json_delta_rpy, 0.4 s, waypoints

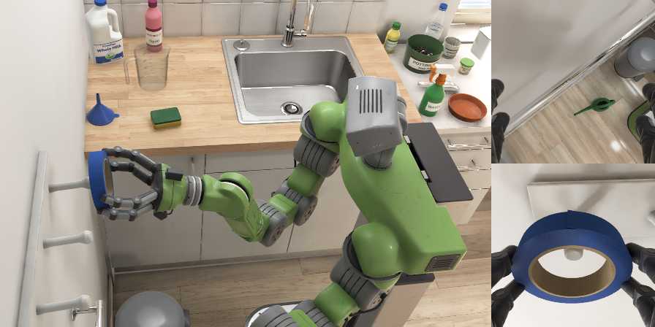R 624 87 1408, 96 0 27, 0 100 0, 96, tips 19 -57 147, 18 55 147, -18 56 147, -18 -58 147. L 632 415 1146, 37 -24 -90, -62 -78 -4, 126, tips 18 74 147, 18 -74 147, -18 -74 147, -18 74 147. Camera 543 795 2223, -17 -66 -73, -98 16 9

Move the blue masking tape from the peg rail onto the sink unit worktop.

{"right": {"position": {"x": -34.7, "y": -0.3, "z": 4.9}, "rotation": {"roll": 0.0, "pitch": 0.1, "yaw": -0.1}, "grip": 0.65, "thumb": {"thumb_x": -0.2, "thumb_y": 18.5, "thumb_z": 0.6}, "index": {"index_x": 0.0, "index_y": -29.6, "index_z": -1.0}, "middle": {"middle_x": 0.0, "middle_y": -27.4, "middle_z": 0.0}, "ring": {"ring_x": 0.0, "ring_y": 28.7, "ring_z": 0.1}}, "left": {"position": {"x": 0.2, "y": -0.1, "z": -0.1}, "rotation": {"roll": 0.1, "pitch": -0.1, "yaw": 0.0}}}
